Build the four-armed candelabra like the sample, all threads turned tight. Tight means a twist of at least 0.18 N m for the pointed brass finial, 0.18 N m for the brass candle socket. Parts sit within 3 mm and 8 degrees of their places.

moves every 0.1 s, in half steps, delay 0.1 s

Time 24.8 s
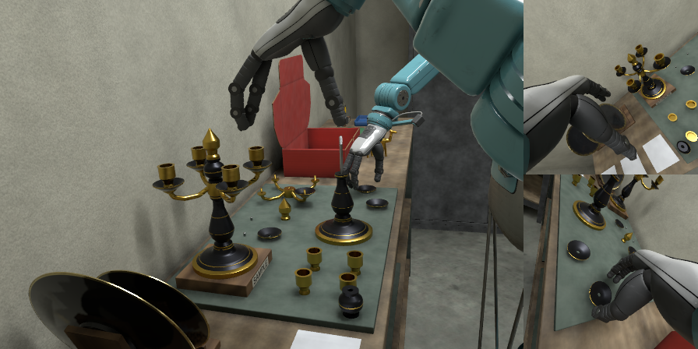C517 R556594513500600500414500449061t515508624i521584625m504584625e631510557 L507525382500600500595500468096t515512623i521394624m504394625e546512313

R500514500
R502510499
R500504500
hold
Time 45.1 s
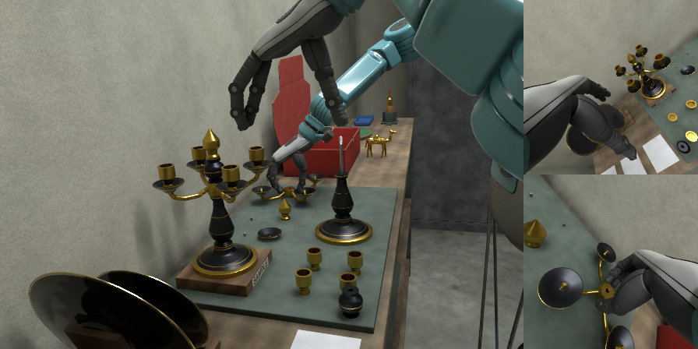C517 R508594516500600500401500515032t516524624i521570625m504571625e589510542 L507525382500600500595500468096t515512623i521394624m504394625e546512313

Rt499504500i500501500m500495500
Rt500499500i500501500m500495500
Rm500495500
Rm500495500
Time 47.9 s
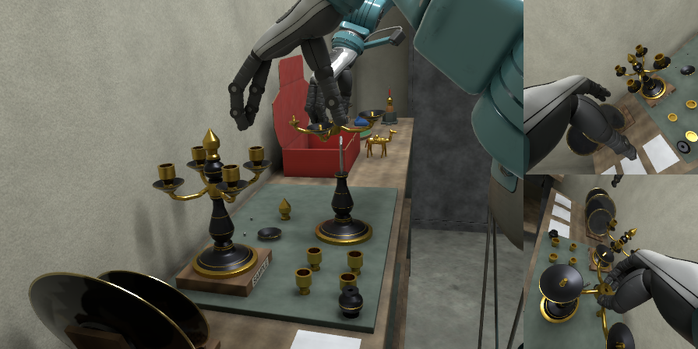C517 R530541461500600500418500442021t516529624i521566625m504564625e587477537 L507525382500600500595500469096t515512623i521394624m504394625e546512313

R511472474
R510478481
R506486489
hold
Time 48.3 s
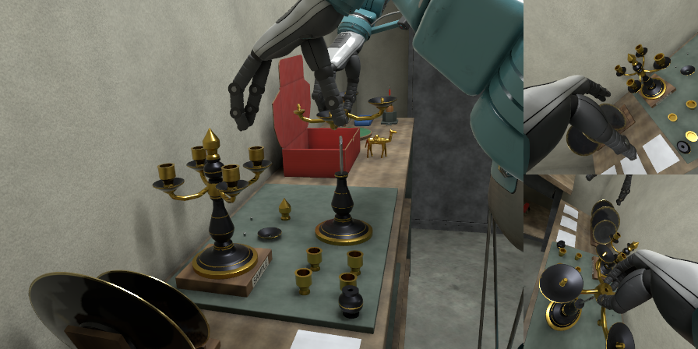C517 R533535455500600500421500439021t516529624i521566625m504564625e585473534 L507525382500600500595500469096t515512623i521394624m504394625e546512313

hold
hold
R499510503496498506500
R498522507491494510500
R499526509491494510500
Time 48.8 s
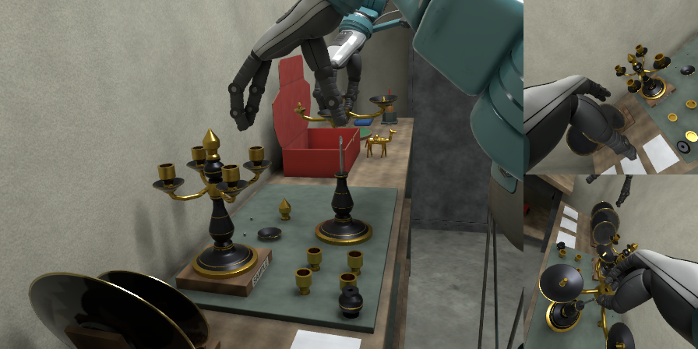C517 R533537455498600498422497438021t516529624i521566625m504564625e586476536 L507525382500600500595500468096t515512623i521394624m504394625e546512313

R500522506494496507500
R501516502
R500512500
R500506500
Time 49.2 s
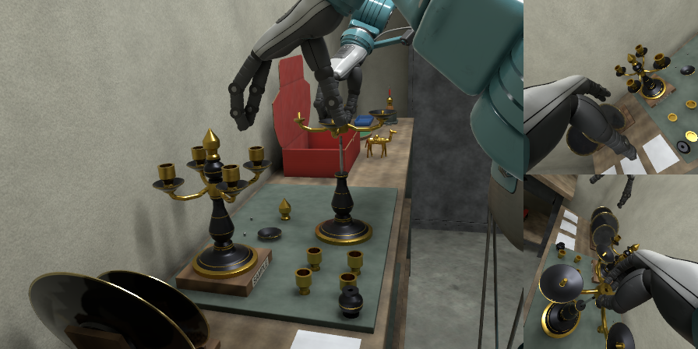C517 R533541456494600494424492436021t516529624i521566625m504564625e587480538 L507525382500600500595500469096t515512623i521394624m504394625e546512313

hold
hold
hold
Rt501527489
R502498499
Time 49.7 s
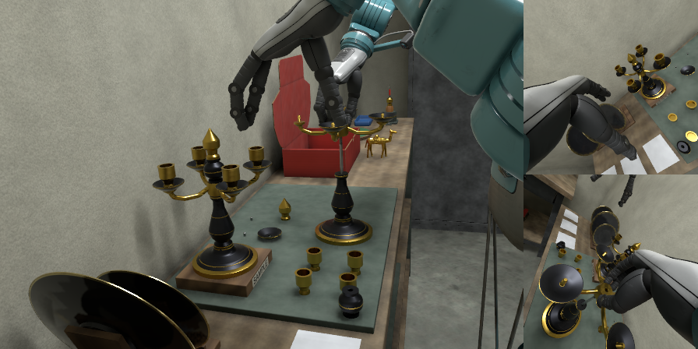C517 R533542456494600494424492436021t516529624i521566625m504564625e587480538 L507525382500600500595500469096t515512623i521394624m504394625e546512313

hold
R500500500
R498502501
R498502501
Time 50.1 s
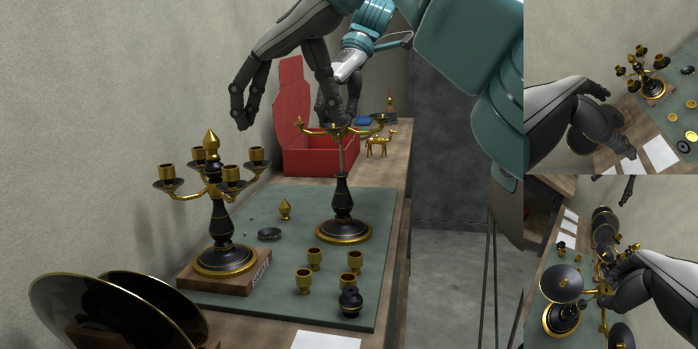C517 R533543456494600494424492436021t515529624i521566625m504564625e587480538 L507525382500600500595500468096t515512623i521394624m504394625e546512313

R499502498
R500504500
R500506500
R500494500
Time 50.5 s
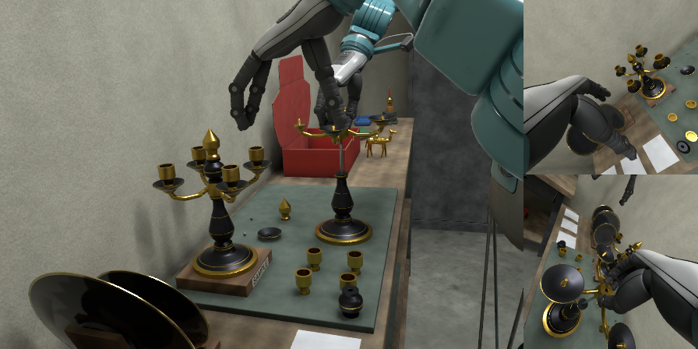C517 R533544456494600494424492436021t515529624i521566625m504564625e586481538 L507525382500600500595500468096t515512623i521394624m504394625e546512313

hold
hold
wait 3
R500494500
R499490498498500501500
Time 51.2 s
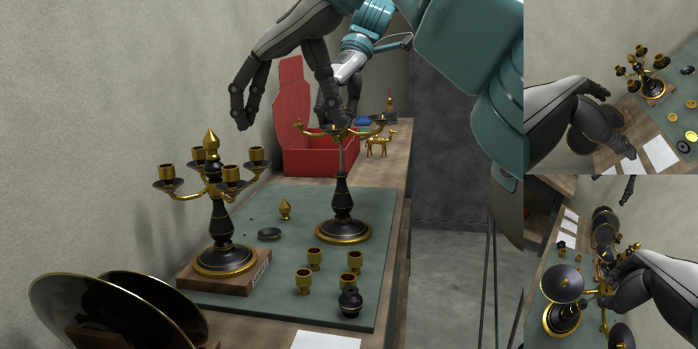C517 R533543456494600494424492436021t515529624i521566625m504564625e586481538 L507525382500600500595500468096t515512623i521394624m504394625e546512313

hold
R500494500
R500498500
R498500501
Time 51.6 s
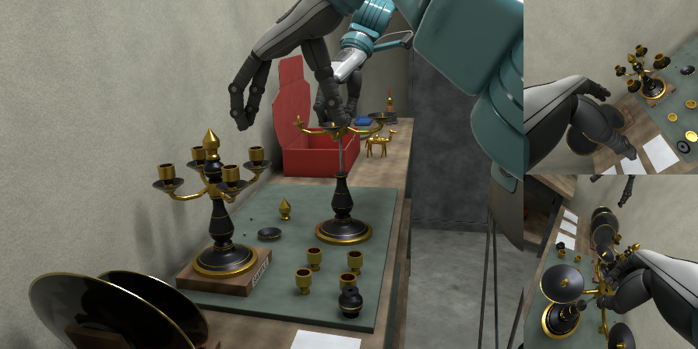C517 R533542456494600494424491436021t515529624i521566625m504564625e587480538 L507525382500600500595500468096t515512623i521394624m504394625e546512313

R497502499
hold
R500502500
R500504500
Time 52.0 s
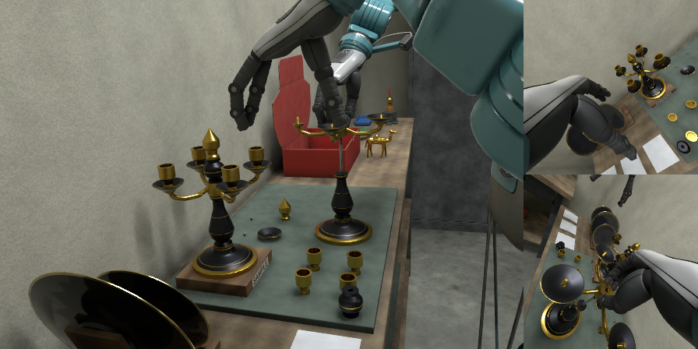C517 R532543456494600494424491436021t515529624i521566625m504564625e586481538 L507525382500600500595500469096t515512623i521394624m504394625e546512313

R500498500
hold
hold
hold
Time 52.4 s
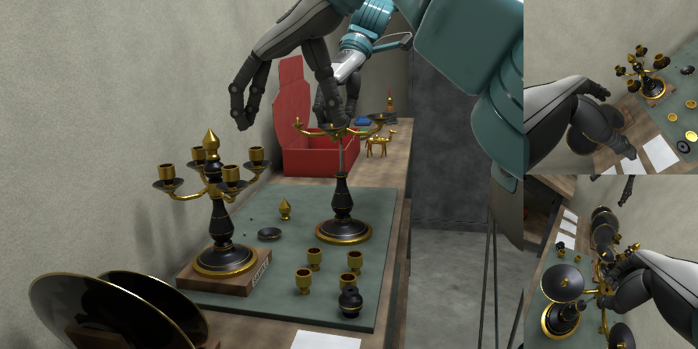C517 R532543456494600494424491436021t515529624i521566625m504564625e586481538 L507525382500600500595500468096t515512623i521394624m504394625e546512313

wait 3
R504496500
R507494502
R509492501503502501500
R506494500
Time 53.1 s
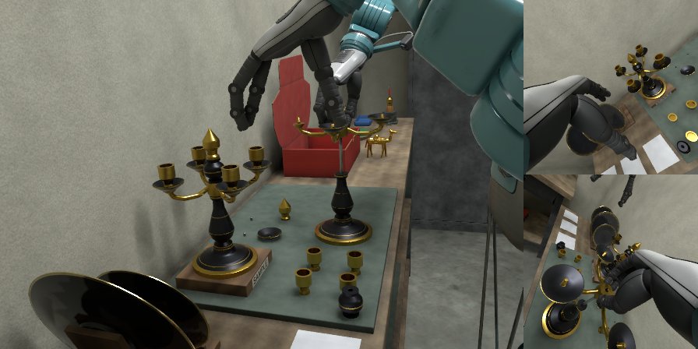C517 R533542456494600494424491436021t515529624i521566625m504564625e587481538 L507525382500600500595500468096t515512623i521394624m504394625e546512313

R504498499500500500500
R500500500
R498500501
R498502501
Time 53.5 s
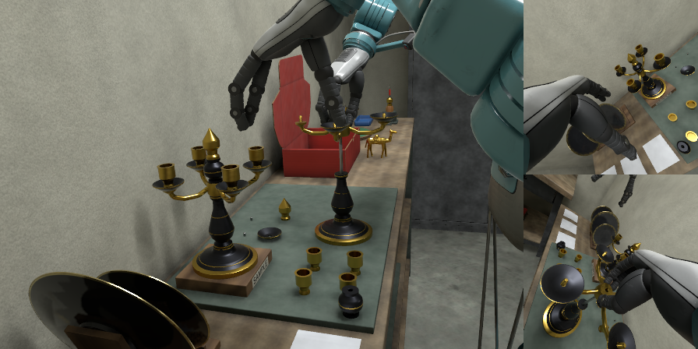C517 R533542456493600494423491436021t515529624i521566625m504564625e587481538 L507525382500600500595500468096t515512623i521394624m504394625e546512313

R499502498
R500502500
R500504500
R500506500
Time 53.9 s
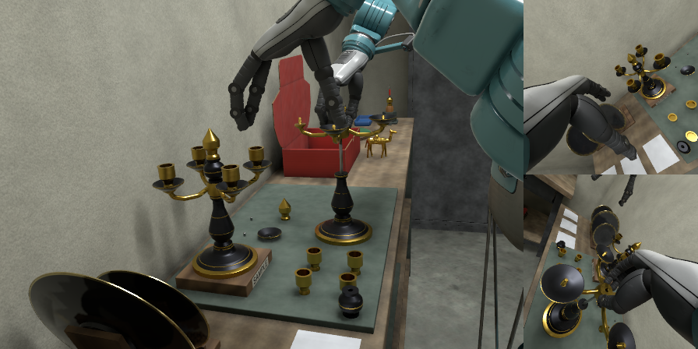C517 R533543456493600494423491436021t515529624i521566625m504564625e587482538 L507525382500600500595500468096t515512623i521394624m504394625e546512313

R502506499
hold
hold
R500500500
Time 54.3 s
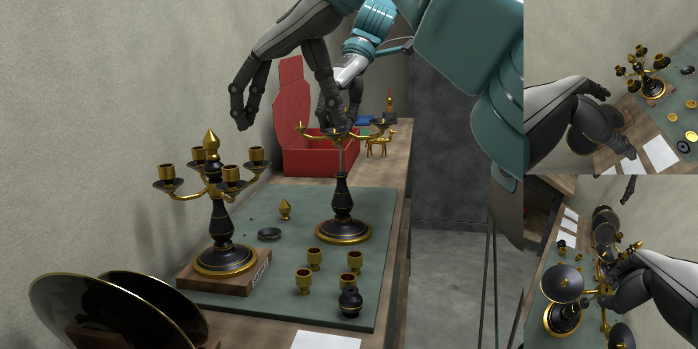C517 R533545456493600494423491436021t515529624i521566625m504564625e586482538 L507525382500600500595500468096t515512623i521394624m504394625e546512313

R500516500
R500532500
R502544499
R502550499
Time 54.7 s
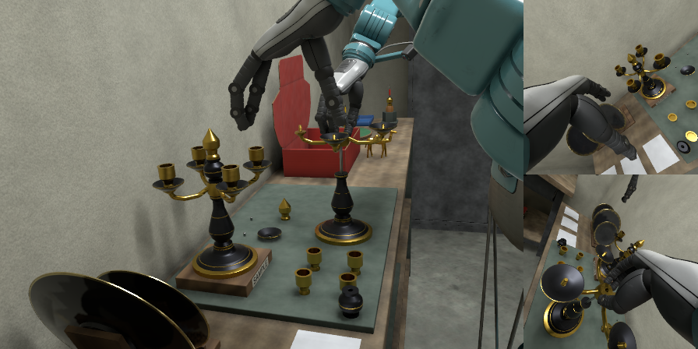C517 R533548456493600494423491436021t515529624i521566625m504564625e586485539 L507525382500600500595500468096t515512623i521394624m504394625e546512313

R500544500500502500500
R500536500
R502528499e494516496
R502520499
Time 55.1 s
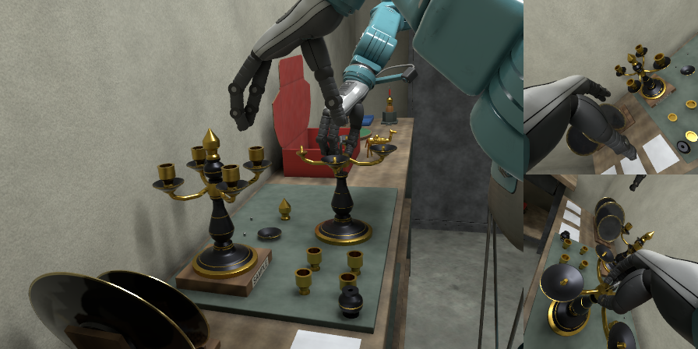C517 R533558456493600494423491437021t515529624i521566625m504564625e584492538 L507525382500600500595500469096t515512623i521394624m504394625e546512313

R500510500
hold
hold
hold
